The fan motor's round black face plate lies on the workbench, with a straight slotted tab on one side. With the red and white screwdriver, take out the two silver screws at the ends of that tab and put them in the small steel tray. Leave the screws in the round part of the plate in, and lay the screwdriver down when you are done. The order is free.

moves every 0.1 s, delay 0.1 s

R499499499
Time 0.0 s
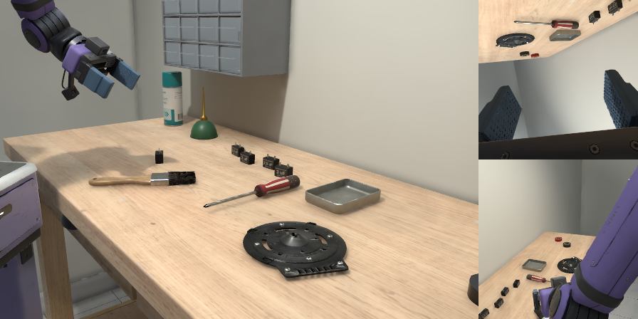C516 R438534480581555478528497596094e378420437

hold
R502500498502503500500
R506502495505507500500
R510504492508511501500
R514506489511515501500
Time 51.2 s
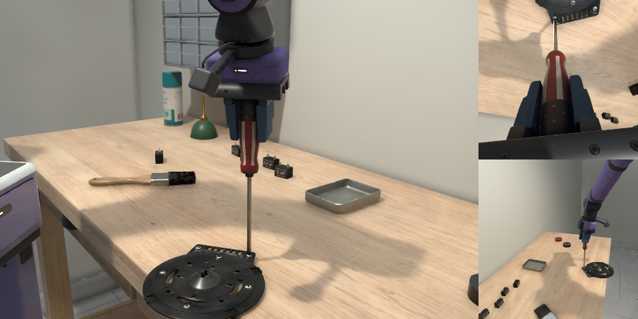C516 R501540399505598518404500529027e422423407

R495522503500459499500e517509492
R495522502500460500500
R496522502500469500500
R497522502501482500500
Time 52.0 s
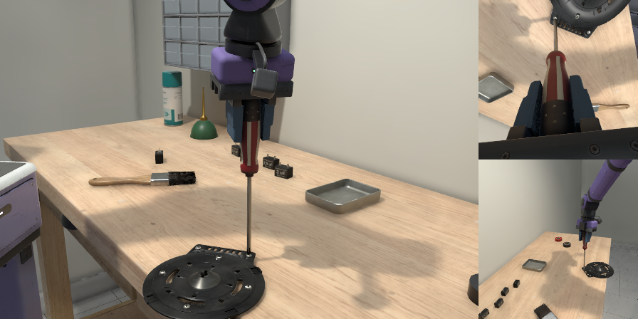C516 R500540400495598518404500472027e424423403

R497503500501473499500
R498501500501480499500
R499501501501492499500
hold
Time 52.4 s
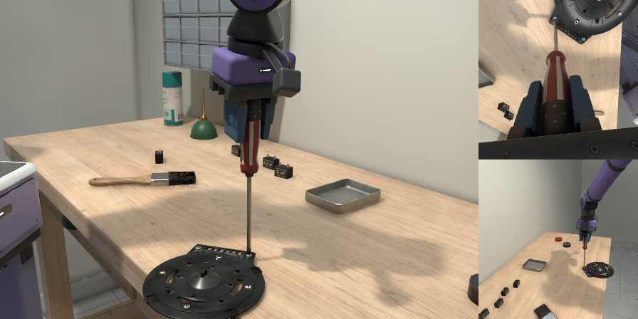C516 R500540399490598517414500449027e425423401

hold
R498501501501492499500
R497501500501482499500
R497501500500467499500
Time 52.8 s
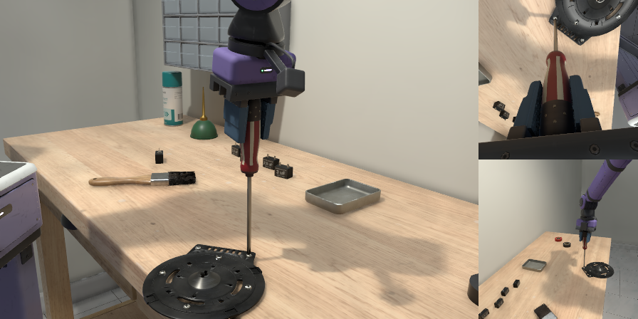C516 R499540399488598515422500438027e425423401

R497501499500454500500
R498501498501448500500
R498501497501447500500
R498501498501448500500e503501495
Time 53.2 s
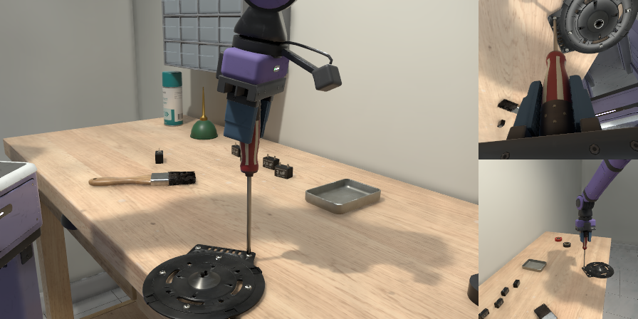C516 R499539398480598503482499402027e428424398

R499501498501448500500e501500496
R500501498501446500500e500499494
R500501498502447500500
R500501498502448500500
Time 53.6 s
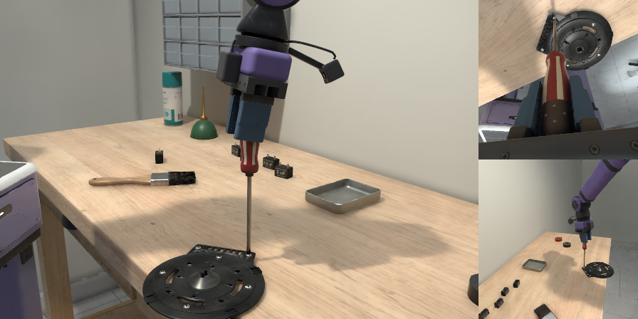C516 R499539396483598488557500418027e427423396

R501501499501448500500
R502501500501447501500
R502501500501446501500
R502501501501447501500
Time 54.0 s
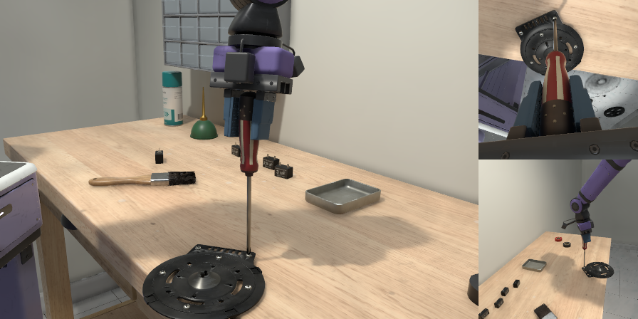C516 R500539395496598480598500481027e425421392

R502501501501447501500
R502501501501447501500
R502501502501447501500e496496481
R501501503500447501500
